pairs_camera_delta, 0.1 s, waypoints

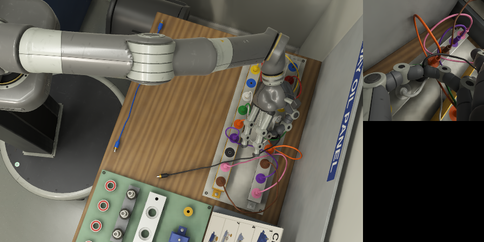R 283 40 1375, 16 86 49, -88 34 -32, 0, tips 0 -12 158, 30 95 177, 0 9 161, -30 95 176. Base. Camera 1408, 0 -23 -97

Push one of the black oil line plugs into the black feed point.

position x=-2 y=-1 z=+4 rotation rx=+0.0 ry=-0.5 rz=+0.2 grip=+1 thumb thumb_x=+0 thumb_y=+9 thumb_z=-5 index index_x=+0 index_y=+0 index_z=+0 middle middle_x=+0 middle_y=-16 middle_z=-9 ring ring_x=+0 ring_y=+0 ring_z=+0 | base forward=+0 left=+0 turn_left=+0.0
